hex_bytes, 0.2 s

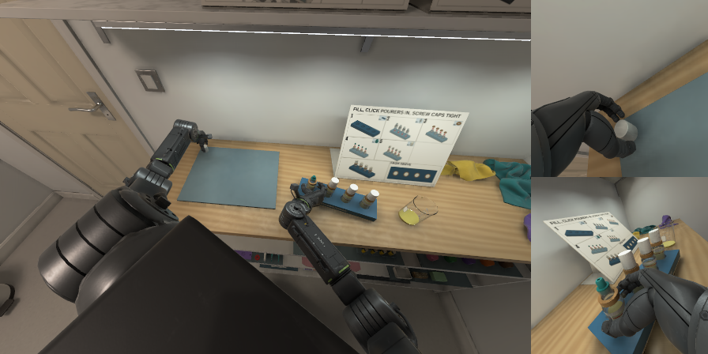R 183 573 400, 2 45 89, 100 0 -3, 48, tips 13 9 104, 20 69 105, 6 69 105, -8 34 55, -18 32 50. L -298 595 647, 0 100 0, 11 0 -99, 40, tips 13 -13 104, 20 -65 105, 6 -66 105, -8 -34 55, -18 -33 49. Base. Head 36 52. Camera 1481, 0 79 61, 100 0 0

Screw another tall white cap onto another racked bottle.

80080080080080080083780183F8008007BE8008007AB8008008008008008008008008008008008008009CD7FD7BA7FD80084080080084C800800800800800800800800800800800800
